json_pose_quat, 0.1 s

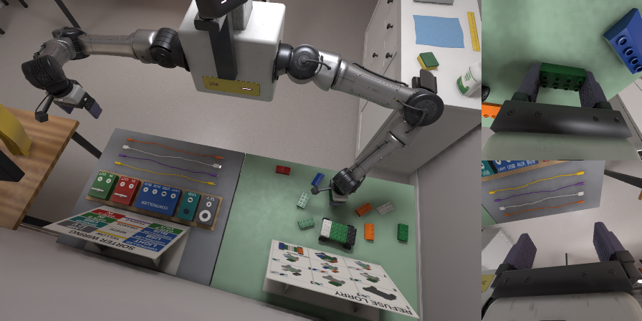R 315 -449 435, 0 0 -100, 0 -100 0, 94. L 284 467 19, 0 0 -100, -99 -15 0, 62. Camera 689 230 1110, -40 -16 -90, -23 97 -7
{"right": {"position": [0.315, -0.449, 0.435], "rotation": [0.001, 1.000, 0.000, 0.000], "gripper": 0.094}, "left": {"position": [0.284, 0.467, 0.019], "rotation": [0.001, 0.759, -0.651, 0.000], "gripper": 0.062}}

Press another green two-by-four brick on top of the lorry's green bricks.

{"right": {"position": [0.316, -0.449, 0.435]}, "left": {"position": [0.283, 0.467, 0.027], "rotation": [0.001, 0.760, -0.650, 0.000], "gripper": 0.052}}
